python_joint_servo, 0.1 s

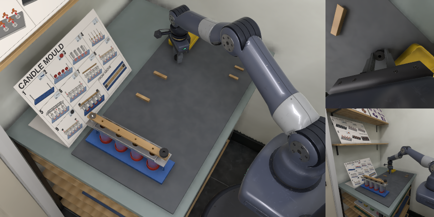R joints 19 78 33 0 69 102, 678 -214 24, 0 0 -100, 85 -52 0, 29. Torso joints 588. Base. Camera 102 642 1166, 34 -44 -83, -79 -62 1
arm.servo_j([0.333, 1.364, 0.578, -0.003, 1.197, 1.787])
arm.gripper.move(0.029)
torso.move(0.588)
base.move(0.000, 0.000, 0.000)

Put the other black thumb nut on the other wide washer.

arm.servo_j([0.326, 1.331, 0.595, -0.003, 1.212, 1.789])
arm.gripper.move(0.021)
